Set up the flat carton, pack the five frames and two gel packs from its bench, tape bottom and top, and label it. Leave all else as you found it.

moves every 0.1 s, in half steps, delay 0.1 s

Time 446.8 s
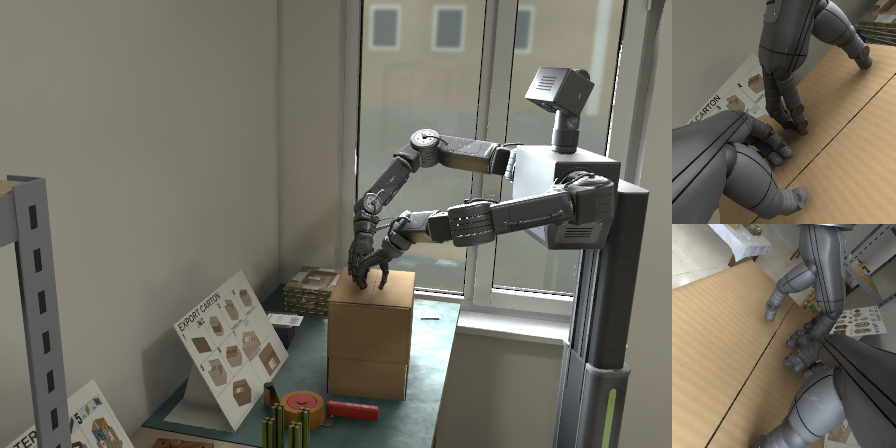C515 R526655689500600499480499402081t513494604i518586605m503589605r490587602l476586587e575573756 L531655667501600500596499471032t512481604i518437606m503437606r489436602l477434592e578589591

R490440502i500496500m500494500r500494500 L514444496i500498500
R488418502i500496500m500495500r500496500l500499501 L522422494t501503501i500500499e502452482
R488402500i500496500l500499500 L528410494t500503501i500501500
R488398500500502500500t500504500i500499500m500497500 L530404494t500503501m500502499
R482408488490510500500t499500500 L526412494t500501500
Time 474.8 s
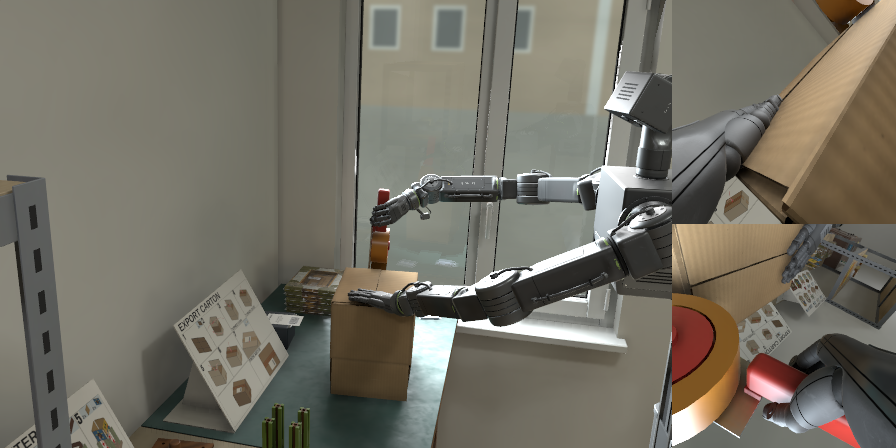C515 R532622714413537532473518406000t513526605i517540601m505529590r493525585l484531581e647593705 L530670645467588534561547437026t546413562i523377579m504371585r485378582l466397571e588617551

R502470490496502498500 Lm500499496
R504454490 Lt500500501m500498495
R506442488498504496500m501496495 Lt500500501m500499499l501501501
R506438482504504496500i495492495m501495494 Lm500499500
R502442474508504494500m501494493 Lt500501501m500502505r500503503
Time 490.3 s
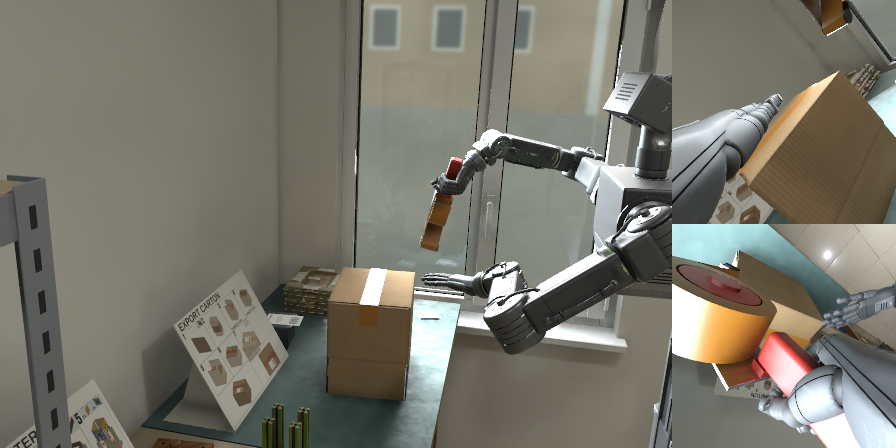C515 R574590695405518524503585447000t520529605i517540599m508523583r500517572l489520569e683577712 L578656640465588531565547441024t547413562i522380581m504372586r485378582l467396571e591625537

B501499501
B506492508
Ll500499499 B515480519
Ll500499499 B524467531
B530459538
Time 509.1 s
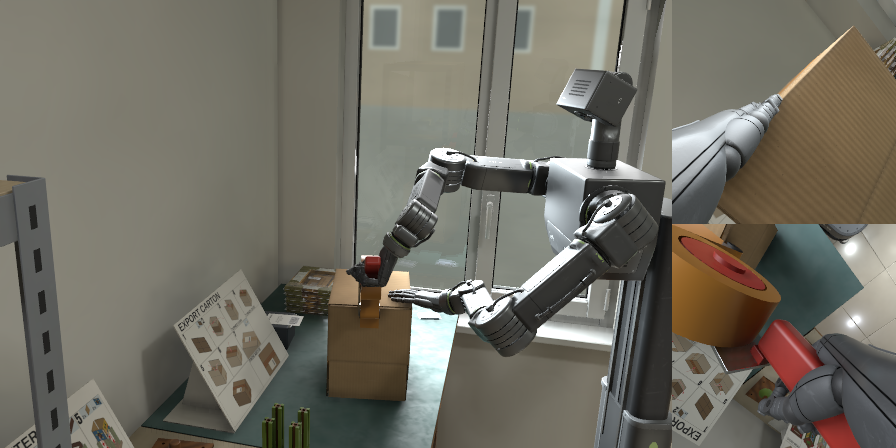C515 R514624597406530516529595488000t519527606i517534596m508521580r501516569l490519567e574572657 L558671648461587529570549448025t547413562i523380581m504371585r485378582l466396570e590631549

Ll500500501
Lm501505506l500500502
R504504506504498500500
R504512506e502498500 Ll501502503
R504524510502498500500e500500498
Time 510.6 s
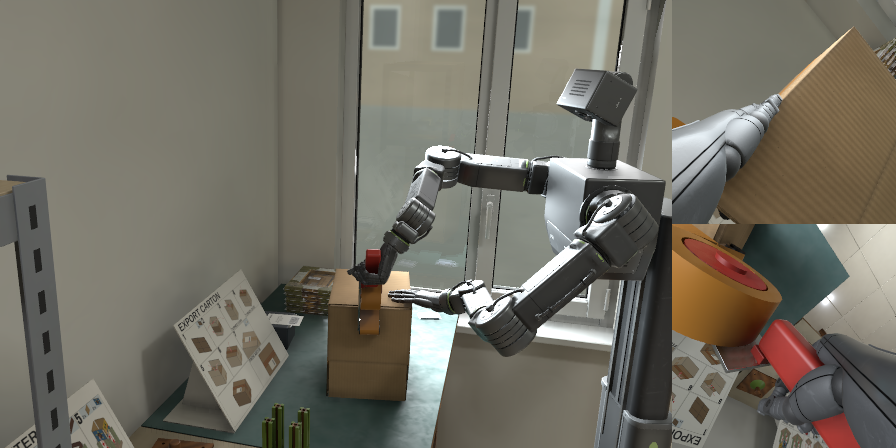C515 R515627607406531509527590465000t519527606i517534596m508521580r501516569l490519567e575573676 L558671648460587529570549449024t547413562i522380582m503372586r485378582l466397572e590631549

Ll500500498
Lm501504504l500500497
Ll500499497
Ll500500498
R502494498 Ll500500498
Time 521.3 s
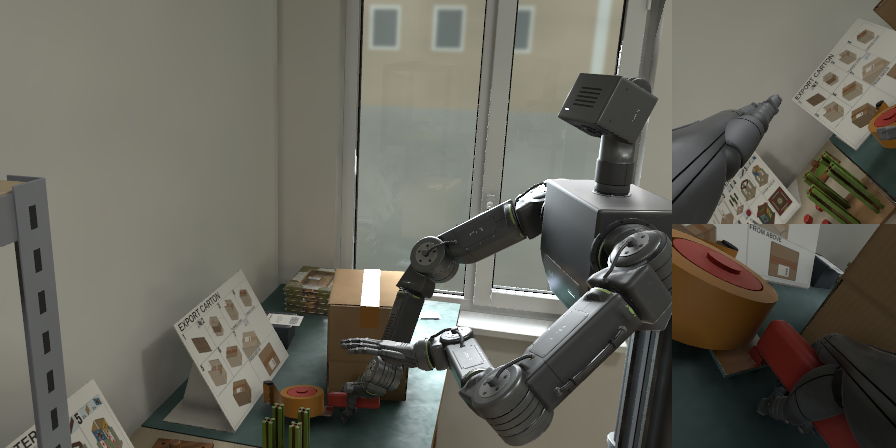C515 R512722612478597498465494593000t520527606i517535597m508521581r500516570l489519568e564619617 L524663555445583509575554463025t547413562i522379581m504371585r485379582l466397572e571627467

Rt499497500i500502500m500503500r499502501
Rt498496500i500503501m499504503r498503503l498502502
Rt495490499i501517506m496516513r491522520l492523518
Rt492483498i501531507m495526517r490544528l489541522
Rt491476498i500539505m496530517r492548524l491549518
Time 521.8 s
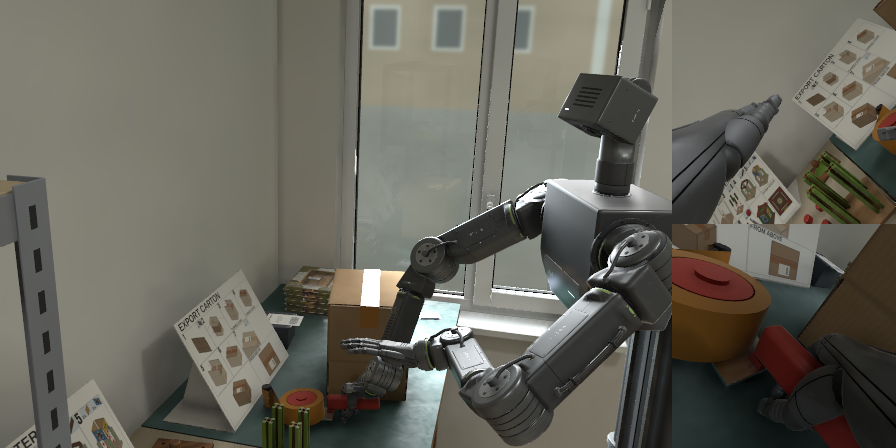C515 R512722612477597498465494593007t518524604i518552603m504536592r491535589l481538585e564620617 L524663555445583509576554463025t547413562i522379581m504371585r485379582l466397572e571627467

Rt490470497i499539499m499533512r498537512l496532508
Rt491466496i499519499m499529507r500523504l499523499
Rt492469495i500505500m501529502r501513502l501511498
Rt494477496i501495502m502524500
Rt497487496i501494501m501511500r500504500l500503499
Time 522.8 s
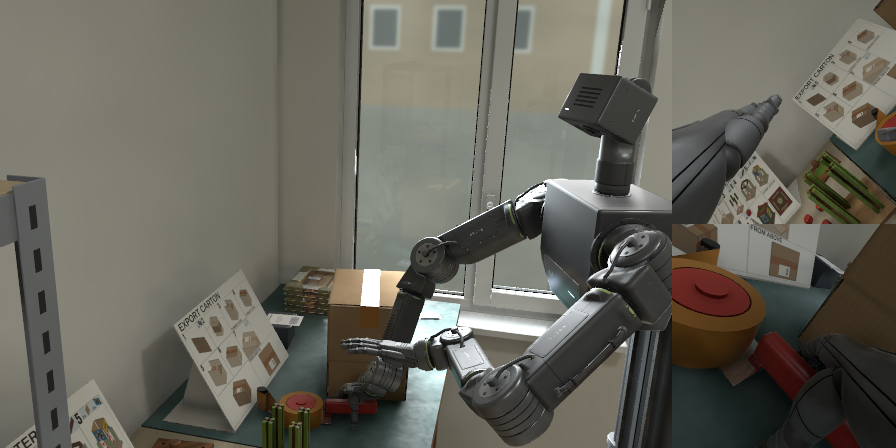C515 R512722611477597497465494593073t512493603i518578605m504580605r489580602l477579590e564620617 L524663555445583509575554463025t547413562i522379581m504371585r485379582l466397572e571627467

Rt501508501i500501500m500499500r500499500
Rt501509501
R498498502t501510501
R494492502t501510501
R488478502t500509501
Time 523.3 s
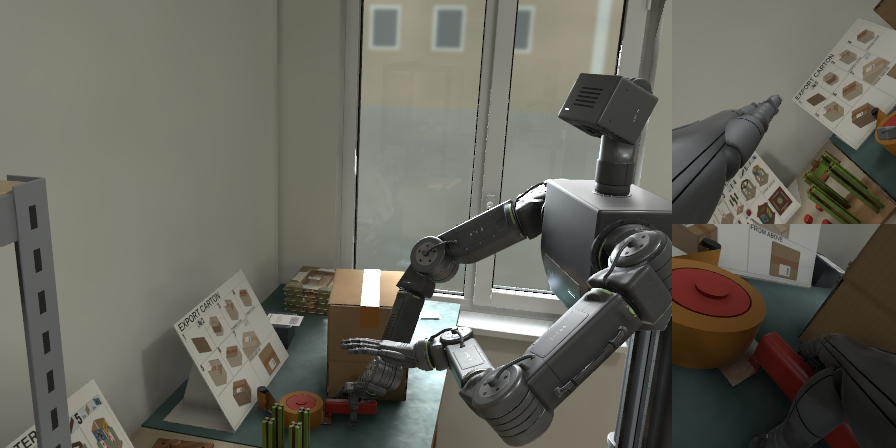C515 R512722611477597497465494593067t513500604i518579605m504579605r489579602l477579590e564619617 L524663555445583509575554463025t547413562i522379581m504371585r485379582l466397572e571627467

R486460500
R490440498t500499500
R496426498t500496500
R500424500
R500432500
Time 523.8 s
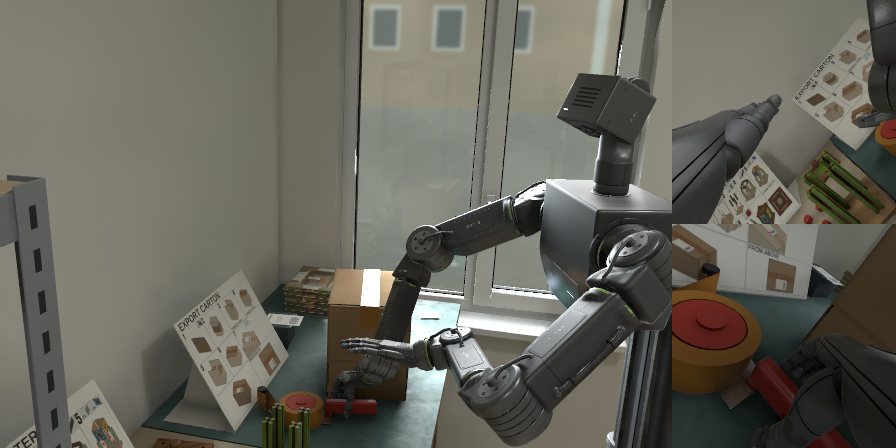C515 R509711611477597498465494593065t513501605i518579605m504579605r489579602l477579590e561611622 L524663555445583509575554463025t547413562i522379581m504371585r485379582l466397572e571627467

R502450500
hold
hold
hold
hold
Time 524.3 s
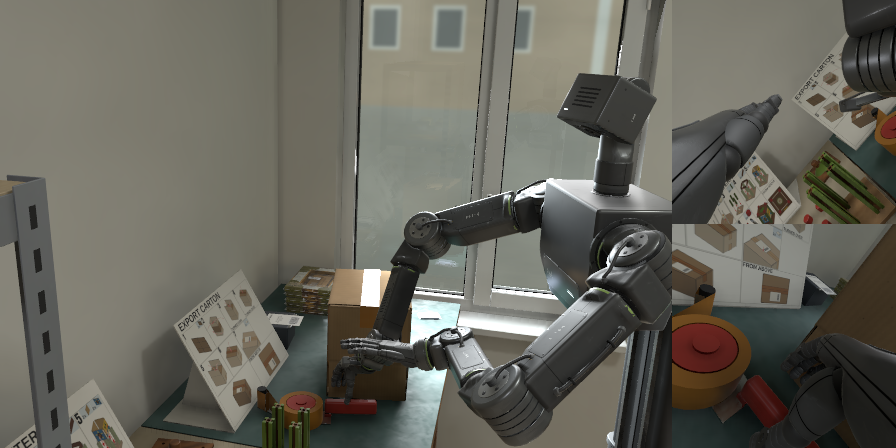C515 R509705611477597498465494593066t513500605i518579605m504579605r489579602l477579590e561607626 L524663555445583509575554463025t547413562i522379581m504371585r485379582l466397572e571627467

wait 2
Lt503503502i502499499m500499500l500499500
Lt506505504i504499498m501498498r499499499l499499499
Lt509509507i506498498m501498497r497498497l496499499
Lt506508507r496498497l494500498
Lt506508506m501497496r497498497l493499497
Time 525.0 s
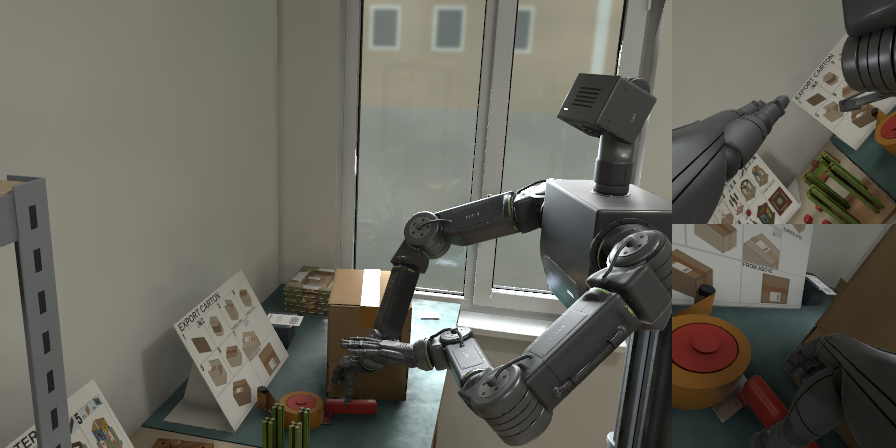C515 R509705611477597498465494593066t513500605i518579605m504579605r489579602l477579590e561607626 L524663555445583509576554463033t554420568i528378579m504371586r482377580l463397571e571627467

Lt503505503
hold
Lt501503502
Rt503501500i500503500
Rt520510501i502515496m500509501r500503500l500502499
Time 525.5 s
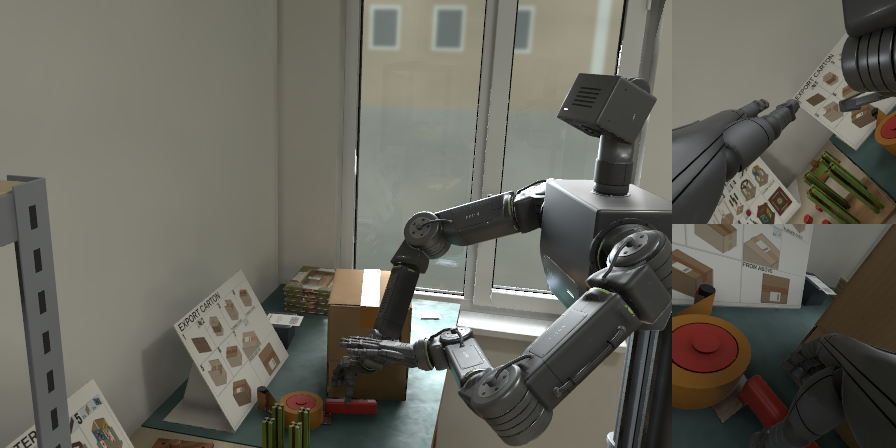C515 R509705611477597498465494593066t513501605i518579605m504579605r489579602l477579590e561607626 L524663555445583509576554463040t557426573i529377578m505369583r481376578l458396569e571627467

Rt541536492i506528489m500528496r498515497l496507497
Rt543558477i509535480m501540488r495529491l491513492
Rt527561469i509530477m501539482r493535483l486522483
Rm501525483r493531479l486520481
Rt498521486m501513488l489514485
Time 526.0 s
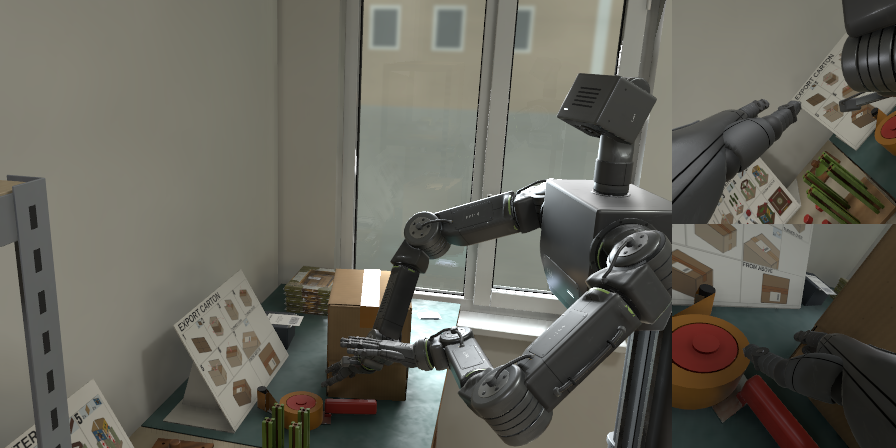C515 R509705611477597498465494593047t561564579i528620582m504626590r483616588l464598578e561607626 L524663555445583509576554463041t557426573i529377578m505369583r481376578l458396569e571627467

Rt498508494m500506492r498508491
Rt497505498
R502496498496508504500t498503498i500496504m500499501r501495505l500497503 L500498498502500500500i500504505m500504505r500505507l501503504
R502492498488520506500i499492509m500493507r501492509l502493508 L500496494504502498500i499509510m500509510r501510511l502507508
R502490496478534512500i499492509m500493507r501493507l502493508 L498494490508502496500i499509510m500509509r501510511l502507508
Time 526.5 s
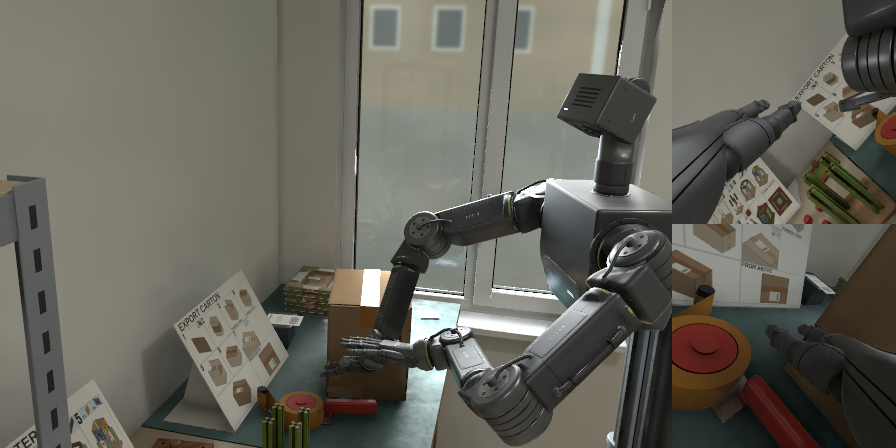C515 R509705611475597497468495595037t558573573i528619583m505626590r482618586l459601573e561607626 L524663555445583510576554463037t557426573i528381583m505373588r481380584l459399572e571627466

R504486496468550516500i499496505m500495504r500496504l501497504 L496492484512504496500i499503503m500507506l501503503
R504484494462560520500i499497503m500502497r500501498l501498502 L494492482516504496500i499503502m500498498r500498498l501503503
R504480494458566520500i500499501m500503497r500502498 L494490480518504494500m500497497r500497497
R502476490456568520500i500499500m500503497 L494490478518504494500i500502502m500497497
R500470488454568520500i500499500m500503497r500502498e512492526 L494490478518504494500m500498498r500498497
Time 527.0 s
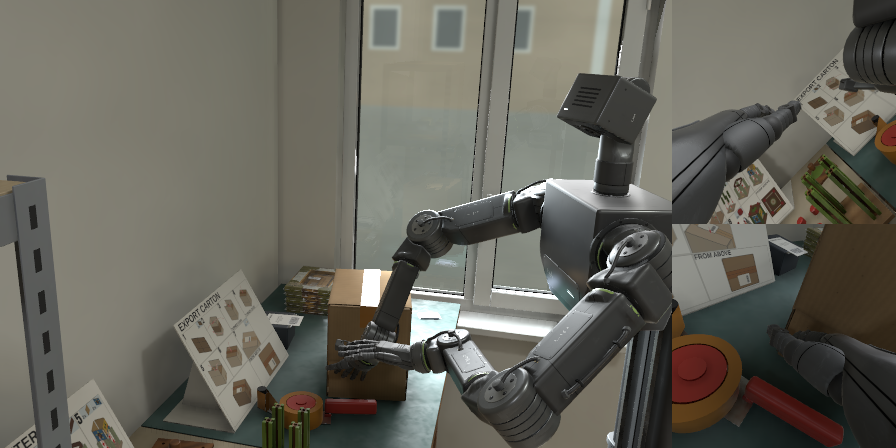C515 R509702610461591486505518598031t557573572i528613589m505620595r482613591l461596578e563607631 L522661552449584520577555467031t557426573i527387589m505379595r482387591l461404578e573625461

R498464484454568520500 L494490476518504494500r499498497
R496458482452566520500m500503497 L494490476518504494500
R494452478452566518500 L496490476520504492500
R492444474450566518500m500506493 L496490474520504492500r499494494
R490434472450564516500t500501500i500498502m500505494r499505495 L496490472522504492500m500498498r499493493
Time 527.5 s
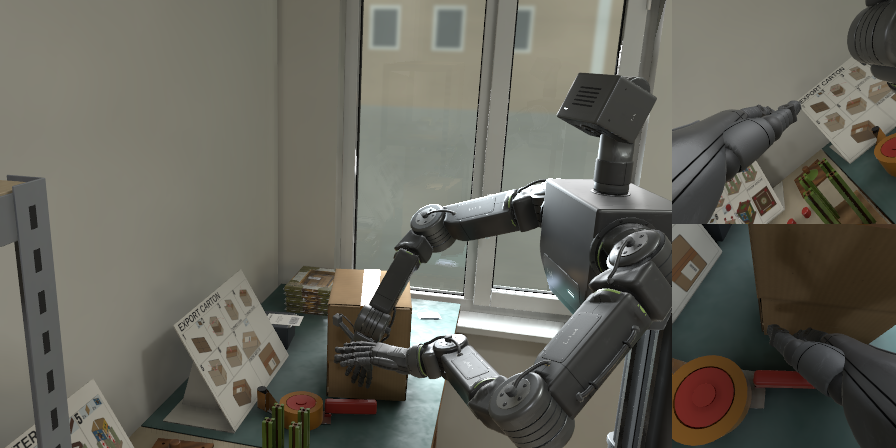C515 R507693606442579481542550576031t557573572i527612589m505620595r482614591l461596578e566604637 L521660548453583531578555471031t557426573i527387589m505379594r482387591l461405578e576624454

R488426468448564516500t499502500i499495504m500502497r499502497l500498502 L496490472522504492500
R486416462446562514500t497503499i499493506m500498501r500499500l501496503 L498490470522504492500r500495494e516488464
R486406456442560514500i499492506m500497502r500496503l501495503 L500490470524504492500m500495494e518488464
R484396452440558512500t499500500i499492505m500498501r500498501l501496502 L502490468524504492500t499499499i500501501m500496496r500499498l500501500
R484386448440554510500t498501500i499495503l501495503 L502490468524502490500t497497499i500503502m500498498r500500499l500502501
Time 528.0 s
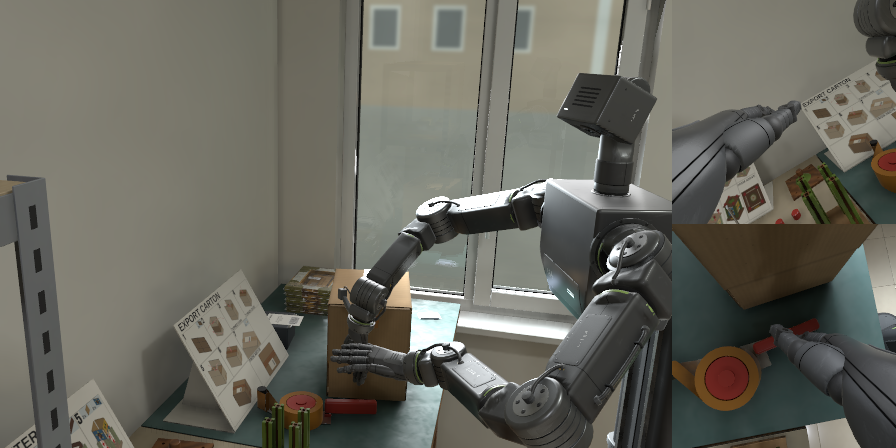C515 R504677599427566482559575530022t555576572i526603596m505617598r482610594l462591581e570600644 L520658543459579545581555478032t557426573i527388589m505377592r482382586l461405579e579622447

R482380444440550508500t503498501i501509493m500504496r500504496l499505497e514468526 L504490466524502490500t496497498r500501500l501502502
R484374442440546506500m500505495r500504496e510468522 L504490468524502490500t496497499i499503502m500501500r500499499l501504503
R484372440440542504500r500504496e508470518 L506492468524502492500i499504503
R486370440440538502500t501499500m500504496r500504496e508474516 L508492468524502492500t497498499i499504503
R488370440440536500500e506476512 L510494470524502492500i500504503r500499498l501503502
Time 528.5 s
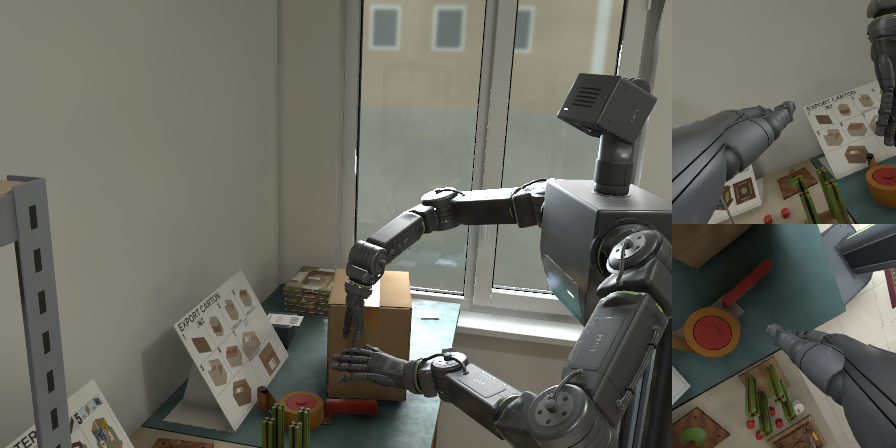C515 R500653588419556483558579479028t558574573i527612589m505618597r483611593l461596579e573595649 L521656537464573558584552485024t552423571i526393593m505379594r482384588l462409582e586621440

R490368440440532496500 L510494470524500492500i500504502l501503502
R494368440440530494500 L512496472524500492500m500497496r500499498l501503502
R496368440438528492500r499503497 L514498472524500492500t507505502i501492494m500500499r500501501l498493495
R498368442436528488500 L516500472524500492500r500501500
R500368444434528484500 L516500470524500490500
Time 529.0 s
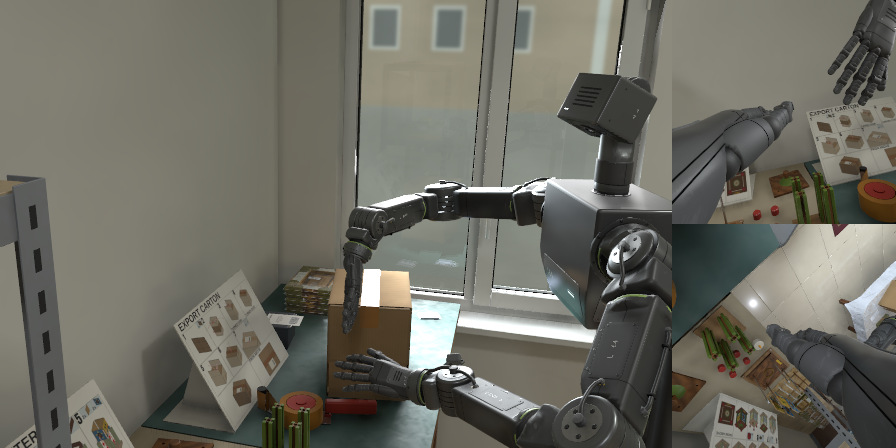C515 R498627576417552479552558438029t558574573i527612589m505618597r482611593l461596579e573591650 L523655532469565569587549493027t555425572i527390591m505381596r482386591l461406580e594623436

R502370448432530478500 L518502472526500490500m500499498
R506378452430530474500 L520502472526498492500m500499498r500499499
R508388458430530468500 L520504474526498492500m500499498r500499499
R512402464430530466500 L522506476526498492500m500499498
R514418474432530462500 L522506480526498492500m500499498
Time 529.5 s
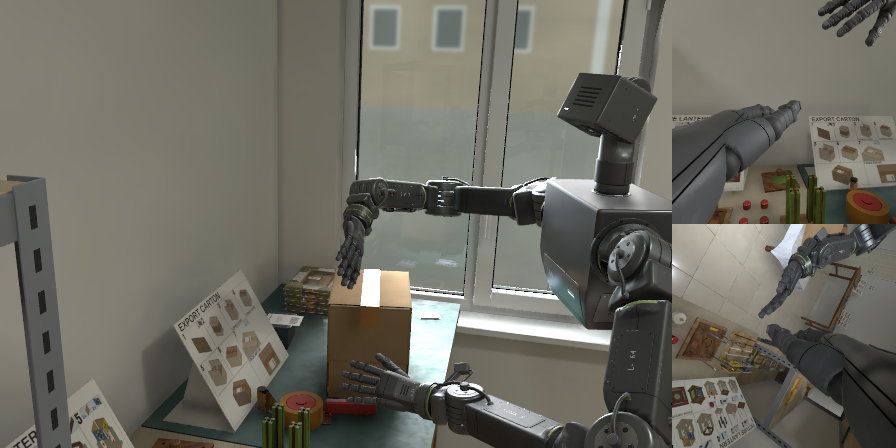C515 R499604566422555471543514411029t558574573i527612589m505618597r482611593l461596579e573589650 L527655527472553580590545502028t558426573i528387589m505384598r483390593l461404578e605628435

R516436482434530458500e512504510 L524508482526498494500m500499498r500499498
R516452490440528460500e514502512 L522510484522498494500m500499498
R514466494450524464500 L518510486518498496500m500495495r500499498
R510478498464516474500 L514508488512498496500m500494494r500499498
R508488498478510486500 Lr499495495
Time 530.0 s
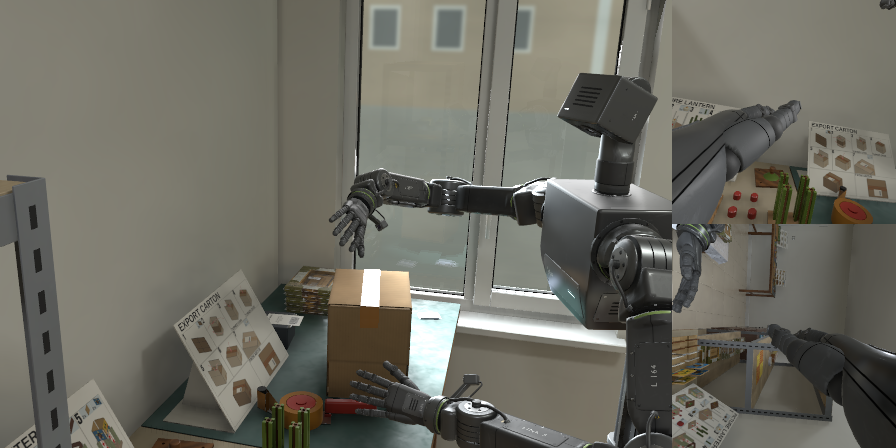C515 R502595564431562462524470408029t558574573i527612589m505618597r482611593l461596579e576589653 L530657524473543586591540509028t558426573i528387589m505384598r483392595l461404578e618637440

Lm500499498r499495495
R502498498496502498500 Lm500499498
Lr500499499
Lm500495495r500499499
Lm500499498
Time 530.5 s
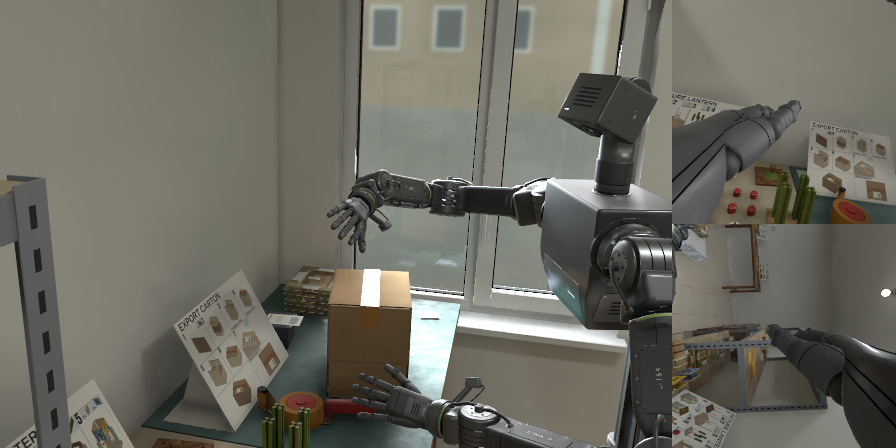C515 R502594564432562461521465409029t558574573i527612589m505618597r482611593l461596579e576590653 L531657524473542587591540510028t558426573i528387589m505384598r483391594l461404578e620638440

Lm500495495r500499498
R504500500 Lm500499498r499495495
Lm500499498r499495495
R504500500 Lm500499498
R504500500 Lm500495495r500499499
Lm500494494r500499499
hold
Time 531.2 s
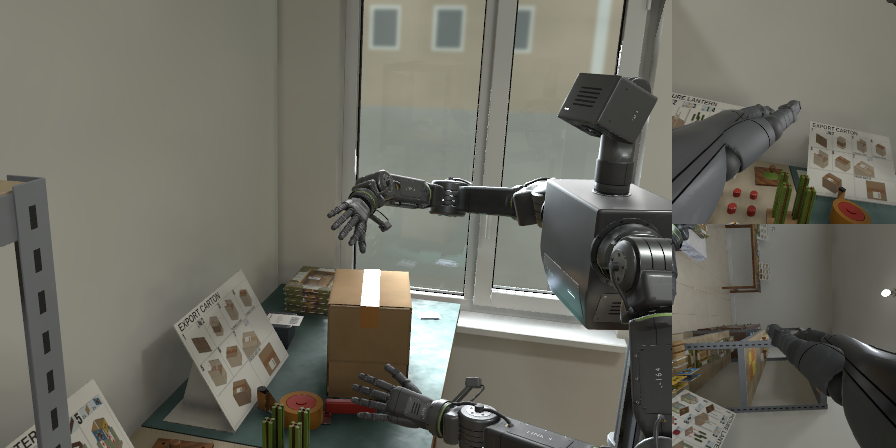C515 R502594564432562461521465409029t558574573i527612589m505618597r482611593l461596579e577590653 L531657524473542587591540510028t558426573i528387589m505384598r482391594l461404578e620638440

Lr500496496
Lm500499498r500499498
Lr500496496
Lr500499499 B500498500
Lm500499498r499495495 B500493500
Lm500495495 B500485500
Lm500499498 B500476500
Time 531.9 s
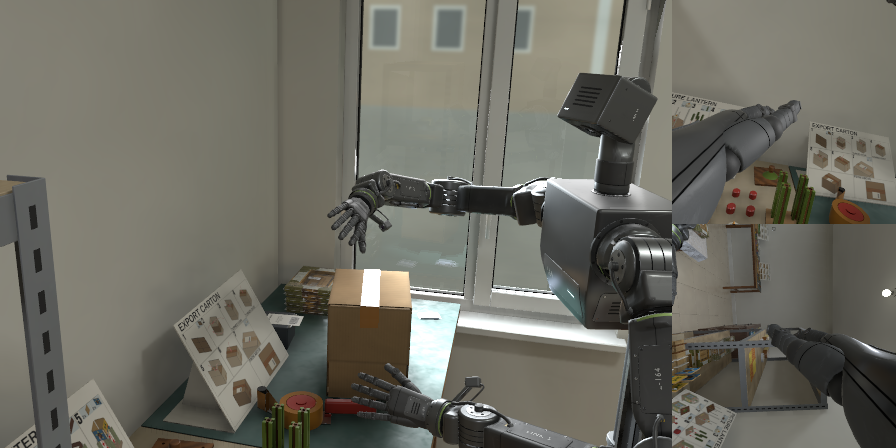C515 R502594565432562461521465409029t558574573i527612589m505618597r482611593l461596579e577590656 L531657526473541587591540510028t558426573i528387589m505385599r482390593l461404578e620638443

Lm500495495r500499499 B499467499
Lm500499498r500499499 B499460499
Lm500495495 B499454499
Lm500499498r500499498 B500448500
Lm500495495r500496496 B500443500
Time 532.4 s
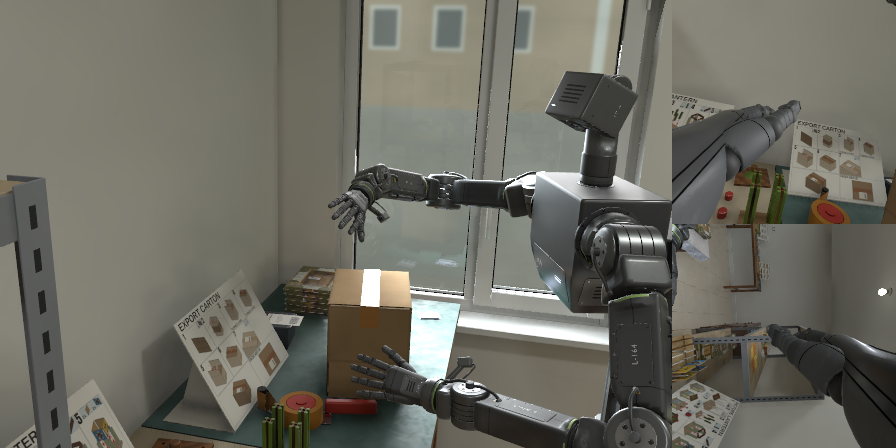C515 R503594589432562461521465409029t558574573i527612589m505618597r482611593l461596579e577590678 L531657549473542587591540509028t558426573i528387589m505384599r482391594l461404578e619638465

Lm500499498r500499498 B499439499
Lm500495495r500495495 B499436499
Lm500499498 B499434499
Lm500495495 B499434499
Lm500499498r500499499 B499434499
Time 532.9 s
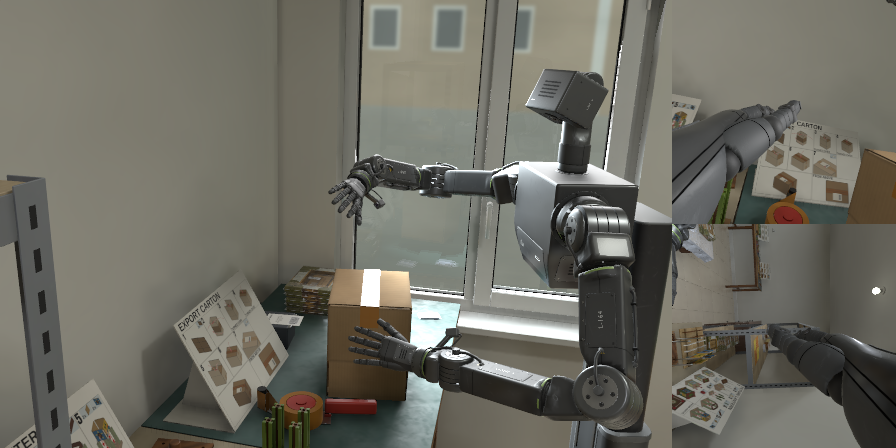C515 R503594624432562461520465409029t558574573i527612589m505618597r482611593l461596579e577590713 L531657584473542587591540509028t558426573i528387589m505384599r483389593l461404578e619638499

Lm500495495r500499499 B500436499
Lm500499498 B500438500
Lm500499498r499496496 B499441500
Lm500499498 B499446499
Lm500499498r500499499 B499452499
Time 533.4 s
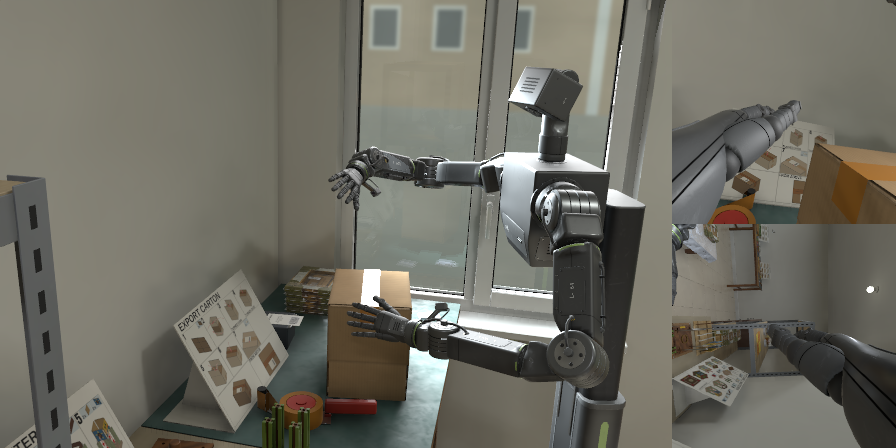C515 R503594657432562461520465409029t558574573i527612589m505618597r482611593l461596579e578590745 L531657617473542587591540509027t558426573i528387589m505386600r483390594l461404578e619638532

Lm500494494r500499499 B499458499
B500464500
Lr499495495 B500472500
Lm500499498 B500480500
Lm500499498 B500489500
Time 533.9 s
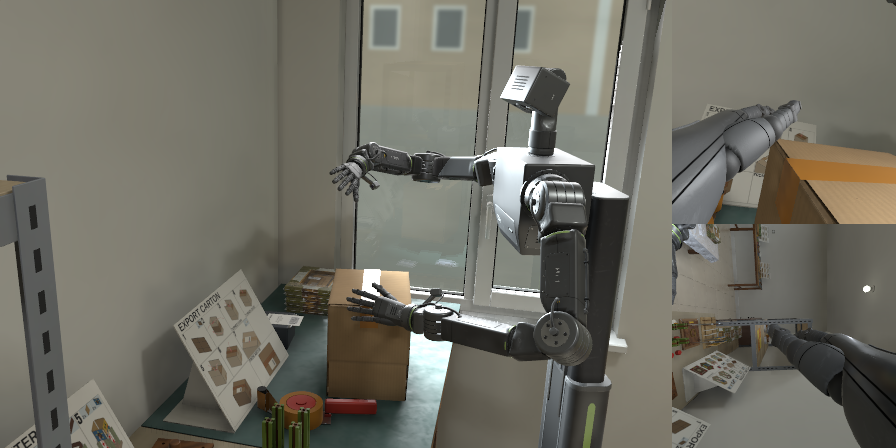C515 R503594675432562461520465409029t558574573i527612589m505618597r482611593l461596579e578590763 L531657634473542587591540509029t558426573i528387589m505383598r482390594l461404578e619638549

Lr500499499
Lm500499498r500499499
Lm500495495
Lm500499498r500499498
Lm500494495r499495495
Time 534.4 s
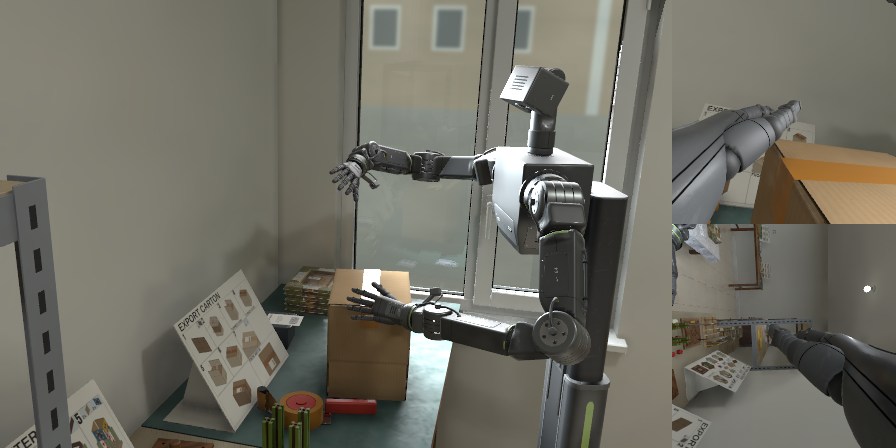C515 R503594674432562461520465408029t558574573i527612589m505618597r482611593l461596579e578590764 L531657634473542587591540509028t558426573i528387589m505384599r483391595l461404578e619638550

Lr499495495
Lm500499498
Lm500498498r500499499
Lr500499499
Lm500499498
